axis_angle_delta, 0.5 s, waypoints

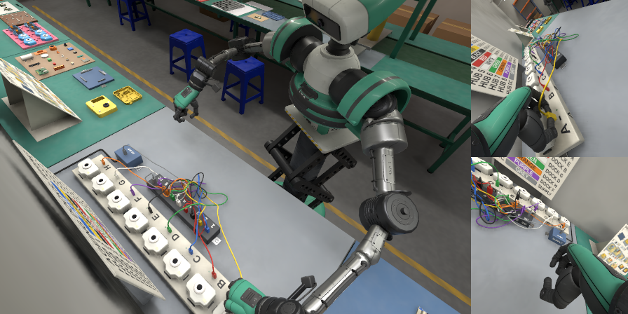R 482 -213 123, -1 1 -100, 98 21 -1, 11, tips 17 28 106, 18 66 107, 7 44 74, -10 40 66, -21 39 60. L 545 456 56, 13 -1 -99, -39 92 -6, 2, tips 18 -34 107, 19 -56 110, 7 -45 63, -10 -43 56, -22 -41 51. Base. Camera 658 577 796, -31 -59 -74, -91 40 6

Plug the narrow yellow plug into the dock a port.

right position: 0.0 0.0 0.1; gripper: 1.2; thumb: 0.0 0.0 0.0; index: 0.0 0.0 0.1; middle: 0.0 0.0 0.0; ring: 0.0 0.0 0.0; little: 0.0 0.0 0.0
left position: 0.0 -0.1 -1.5; rotation: -0.23 -0.69 0.69 2.9; gripper: 0.0; thumb: 0.3 -2.3 -1.5; index: 0.5 2.3 -1.8; middle: 0.0 0.0 0.0; ring: 0.0 0.0 0.0; little: 0.1 0.1 0.1
base: 0.0 0.0 0.0
